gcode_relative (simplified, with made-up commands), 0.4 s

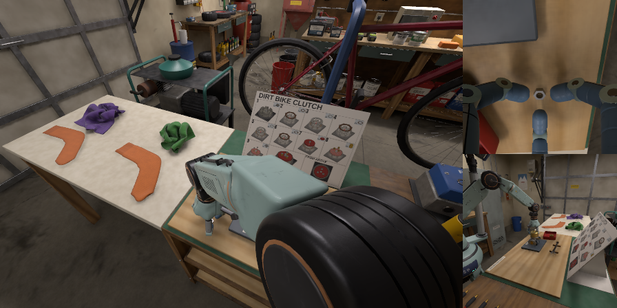R 236 501 24, 0 1 -100, -93 36 0, 27, tips 0 -21 133, 19 11 133, -19 11 133. Base. Camera 41 261 615, 57 45 -69, 62 -78 0

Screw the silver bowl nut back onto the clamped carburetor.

G91 G1 X0.3 Y0.3 Z-11.2 A0.0 B0.0 C0.0 S27.6
